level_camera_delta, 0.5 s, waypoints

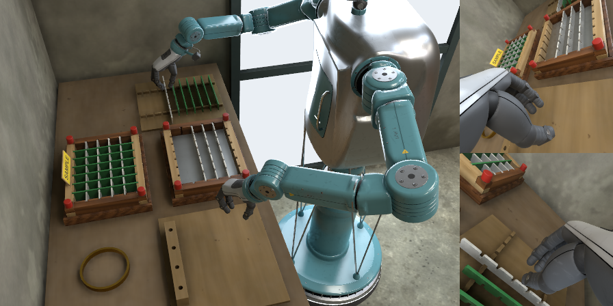R -231 967 1376, 0 100 0, -97 0 -23, 13, tips 14 32 125, 21 61 126, 4 61 126. L 17 927 764, 0 100 0, 80 0 -60, 33, tips 15 -23 124, 21 -71 125, 4 -71 126. Base. Camera 1065, 0 69 73, 100 0 0

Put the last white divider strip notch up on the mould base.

R493527516500500500499t500501500i500500500m500500500 L500500500500500500501t500500500i500500500m500500500 B500500500
